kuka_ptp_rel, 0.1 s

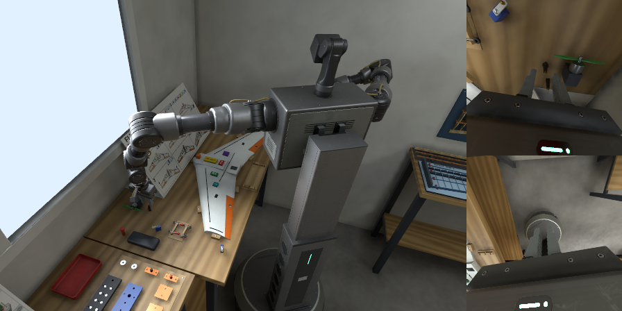R joints 95 43 -118 126 -68 -11 12, 402 -286 171, 0 0 -100, -37 -93 0, 12. L joints 53 101 -114 92 -23 10 48, 168 692 73, 12 -8 -99, 57 82 1, 32. Torso joints 912. Base. Camera -838 576 1116, 75 -21 -62, -24 -97 4

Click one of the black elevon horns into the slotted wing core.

R: PTP_REL {A1 -0.01, A2 0.01, A3 0.00, A4 -0.05, A5 0.01, A6 0.02, A7 -0.06}
L: PTP_REL {A1 -0.72, A2 -0.75, A3 2.56, A4 1.33, A5 -3.76, A6 -3.66, A7 -4.56}
